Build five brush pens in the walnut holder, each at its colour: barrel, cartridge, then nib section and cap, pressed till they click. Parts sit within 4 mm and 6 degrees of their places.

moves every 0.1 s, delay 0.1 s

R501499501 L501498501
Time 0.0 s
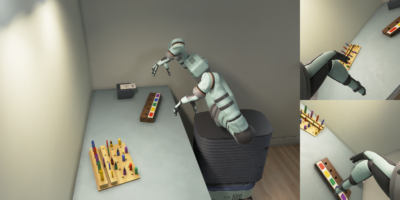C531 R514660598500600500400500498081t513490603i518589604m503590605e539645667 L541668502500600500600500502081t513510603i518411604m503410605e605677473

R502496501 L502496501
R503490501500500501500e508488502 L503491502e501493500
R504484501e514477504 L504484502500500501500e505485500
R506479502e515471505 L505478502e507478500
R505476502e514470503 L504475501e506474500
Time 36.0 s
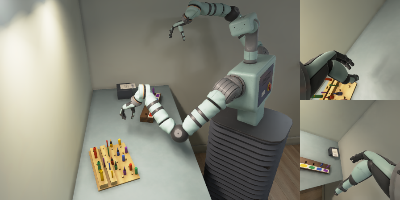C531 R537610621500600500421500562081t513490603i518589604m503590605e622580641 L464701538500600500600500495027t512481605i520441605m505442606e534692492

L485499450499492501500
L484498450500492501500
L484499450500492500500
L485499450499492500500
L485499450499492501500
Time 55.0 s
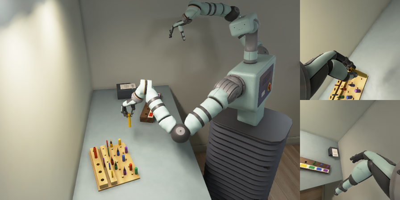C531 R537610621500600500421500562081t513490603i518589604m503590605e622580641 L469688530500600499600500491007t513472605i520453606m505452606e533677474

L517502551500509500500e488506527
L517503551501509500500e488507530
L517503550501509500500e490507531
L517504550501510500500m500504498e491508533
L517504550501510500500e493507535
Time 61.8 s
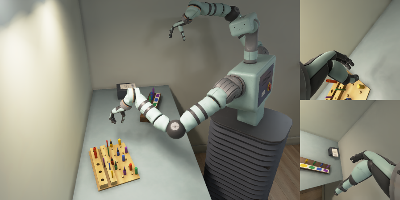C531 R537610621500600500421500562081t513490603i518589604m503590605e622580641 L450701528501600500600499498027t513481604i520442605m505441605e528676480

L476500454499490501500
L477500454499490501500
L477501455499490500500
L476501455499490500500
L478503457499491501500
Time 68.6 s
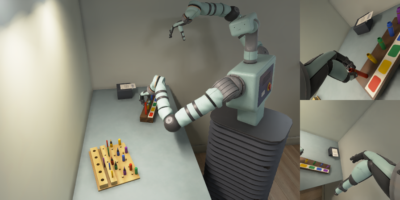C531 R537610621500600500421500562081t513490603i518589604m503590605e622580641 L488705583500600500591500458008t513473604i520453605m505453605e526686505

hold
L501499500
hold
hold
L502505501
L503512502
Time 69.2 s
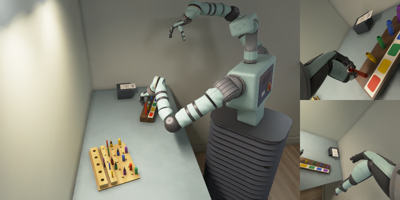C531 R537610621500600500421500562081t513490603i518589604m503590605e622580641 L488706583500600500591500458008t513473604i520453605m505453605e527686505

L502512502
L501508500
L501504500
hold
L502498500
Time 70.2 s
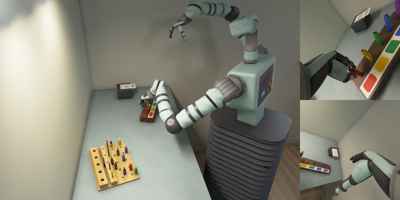C531 R537610621500600500421500562081t513490603i518589604m503590605e622580641 L488712584500600500591500458009t513474604i521453606m505453606e528688504

L501497500t500502500i500498500m500498500
Lt500502500i500497500m500497500
L502495500t500503500i500496500m500497500
L502486500t500502500i500494500m500495500
L500479498t500499500
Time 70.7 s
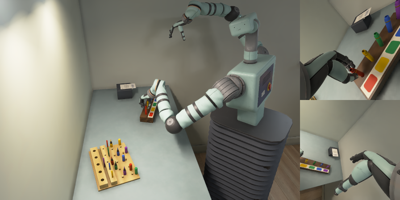C531 R537610621500600500421500562081t513490603i518589604m503590605e622580641 L488710584500600500591500458016t513477604i521449606m505449605e528688504

L495481486500497500500t500499500m500497500
L490486472500494500500
L485491460500493500500i499500500
L482495453500492500500
L481497451499491500500
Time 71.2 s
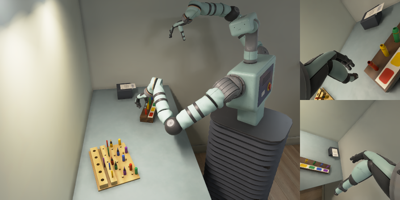C531 R537610621500600500421500562081t513490603i518589604m503590605e622580641 L482703570500600500594500466019t513476604i520445606m505445605e527684497

L480498451499490500500
L480499451500490500500e509495473
L481499452500491501500
L481500452499491501500
L481500451499491500500
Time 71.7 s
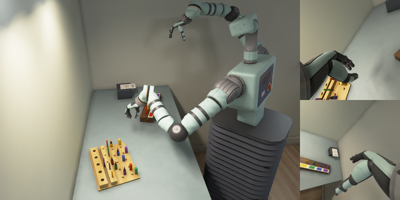C531 R537610621500600500421500562081t513490603i518589604m503590605e622581641 L470703543500600501599500483019t513476604i520445606m505445605e531680480

L481501451499491500500
L481501451499490500500
L482501452500490501500
L482501452500491501500
L481502451499491500500
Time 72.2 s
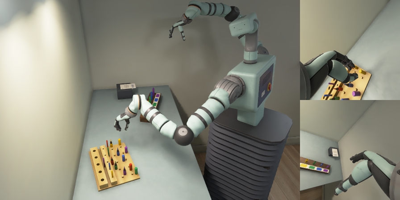C531 R537610621500600500421500562081t513490603i518589604m503590605e622580641 L458705516500600501600500501019t513476604i520445606m505445605e536676468

L481503451499491500500
L481503452499491501500
L481504452499490501500
L481505452499490501500
L482506454499491501500
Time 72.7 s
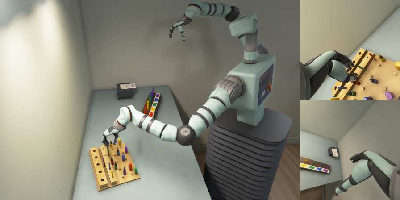C531 R537610621500600500421500562081t513490603i518589604m503590605e622580641 L446708489500600500598500519019t513476604i520445606m505445605e537673465

L486507464499493500500
L491509475500495500500
L496511488500497501500
L500512497499499501500
L502508501
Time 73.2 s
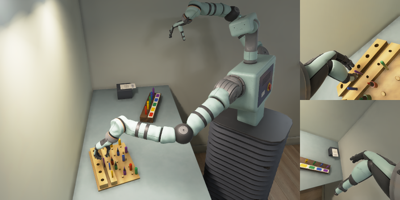C531 R537610621500600500421500562081t513490603i518589604m503590605e622580641 L439714475500600500596500528019t513476604i520445606m505445605e535672467

L502504501
L501502501
L501500501
L502499501
hold
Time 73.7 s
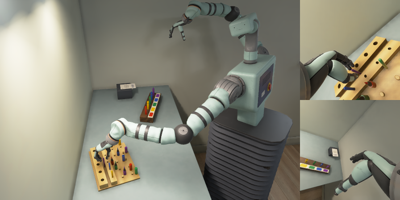C531 R537610621500600500421500562081t513490603i518589604m503590605e622580641 L439717475500600500596500528019t513476604i520445606m505445605e535673468

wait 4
L502497501
hold
hold
hold
Lt500496500i500506500m500505500
hold
Lt500496500i500506500m500506500
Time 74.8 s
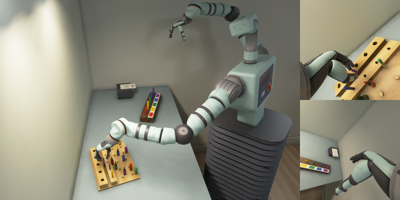C531 R537610621500600500421500562081t513490603i518589604m503590605e622580641 L439717475500600500596500528017t513476604i520446606m505446606e535673467

Lt500496500i500507499m500506499
Lt500496500i500506499m500506499
Lt500496500i500506500m500505500
Lt500496500m500504500
Lt500499500i500500499m499500500
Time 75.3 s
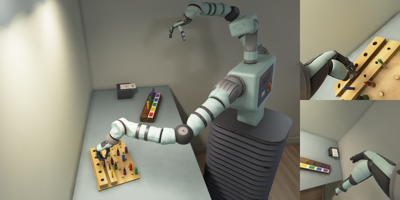C531 R537610621500600500421500562081t513490603i518589604m503590605e622580641 L439717475500600500596500528002t513470604i520456606m506455605e535673467

Lt500498499i500500499m500500499
Lt500495499i500501499m500503499
L501495500t500496499i500502500
L502490500
L502484500
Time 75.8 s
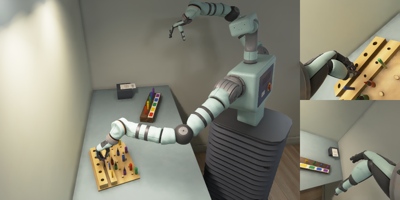C531 R537610621500600500421500562081t513490603i518589604m503590605e622580641 L439716475500600500596500528000t513468605i520457605m506456605e535673467

L502479500m500502499
L503474504500502500500
L505469512500504500500
L509467524500506500500
L513469537500508500500
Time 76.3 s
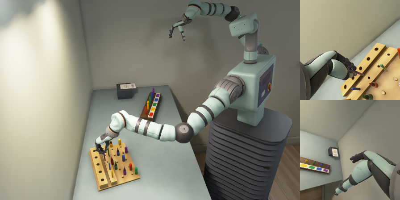C531 R537610621500600500421500562081t513490603i518589604m503590605e622580641 L440705477500600500597500525000t513469605i520457606m506456606e535669465

L517475546500509500500
L518479550500510500500
L518483551501510500500
L518486552501510499500
L519488552501509499500e490504514
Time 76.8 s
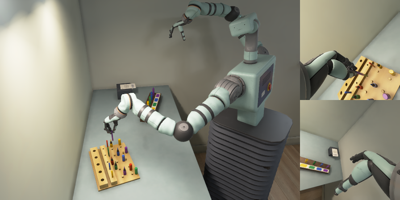C531 R537610621500600500421500562081t513490603i518589604m503590605e622580641 L449692501499600499600501509000t513469605i520457606m506456606e534667465

L519489553501509500500
L519491554501510500500
L519492553500510499500
L519492553500510499500
L518493553501510500500
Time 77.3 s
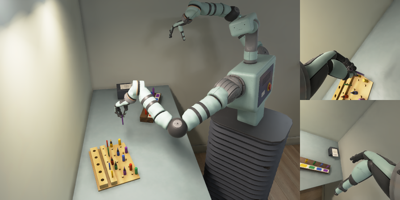C531 R537610621500600500421500562081t513490603i518589604m503590605e622580641 L459688530500600499600500491000t513469605i520457606m506456606e528668474

L518494553501509500500e487508530
L519494553501509500500
L519495553501510500500
L519496553501510500500
L519496553501509500500
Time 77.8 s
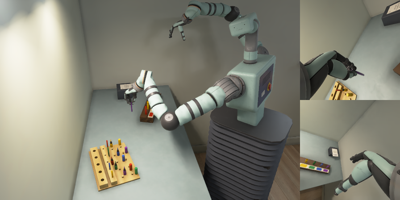C531 R537610621500600500421500562081t513490603i518589604m503590605e622580641 L470686559500600499596500473000t513469605i520457606m506456606e521670490

L519496553500509500500
L519497552500509500500
L519497552501509500500
L519497552501510500500e500504543
L519498552501510500500
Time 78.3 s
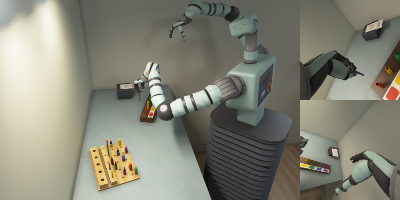C531 R537610621500600500421500562081t513490603i518589604m503590605e622580641 L480685588500600499590500457000t513469605i520457606m506456606e518671512

L519499553501509500500
L519499553500509500500
L519500552500509501500
L519501552501510501500
L519502551501510500500
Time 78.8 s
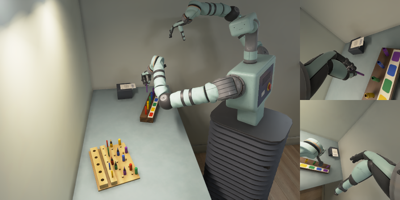C531 R537610621500600500421500562081t513490603i518589604m503590605e622580641 L491685617500600499581499442000t513469605i520457606m506456606e521670536

L519503551501509500500
L516504545501508500500
L512505534501507500500
L507504521501505501500
L503502509
